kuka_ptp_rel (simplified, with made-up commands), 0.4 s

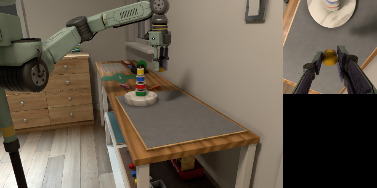R joints -61 110 78 89 70 101 -151, 734 116 199, 1 0 -100, 88 47 0, 29. Torso joints 583. Base. Camera 382 -722 369, 29 91 -31, 95 -31 -2

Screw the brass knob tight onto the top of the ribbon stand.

PTP_REL {A1 -9.51, A2 2.86, A3 -2.19, A4 -1.60, A5 -2.58, A6 2.84, A7 -3.68}
GRIP(26.0)
